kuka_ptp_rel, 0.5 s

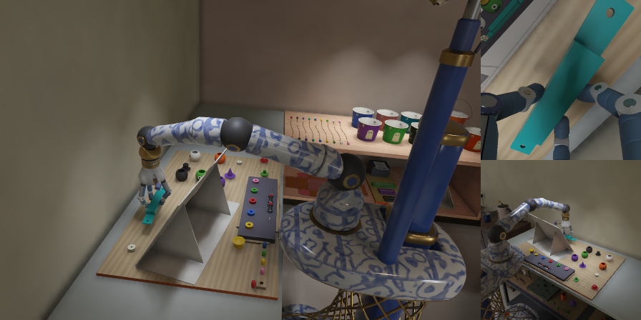R joints -10 68 -40 53 39 69 -27, 682 -70 77, 1 0 -100, 100 6 1, 38, tips 0 -28 147, 23 14 146, -22 14 146. Torso joints 556. Base. Camera 289 878 787, 8 -88 -47, -99 -12 6

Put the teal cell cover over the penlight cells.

PTP_REL {A1 -5.52, A2 -17.60, A3 -5.44, A4 21.28, A5 -3.89, A6 -0.56, A7 -7.20}
GRIP(22.5)
